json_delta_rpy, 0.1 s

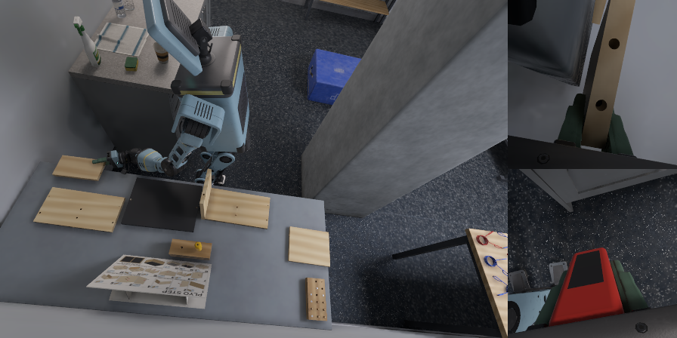R 130 -342 549, 26 1 -97, 0 -100 -1, 42. L 597 282 783, 91 41 0, 1 -1 100, 18. Base. Camera -147 884 2058, -9 -49 -87, -98 -9 15

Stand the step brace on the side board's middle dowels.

{"right": {"grip": 0.29}, "left": {"position": {"x": 0.1, "y": -0.2, "z": 10.2}, "grip": 0.00}}
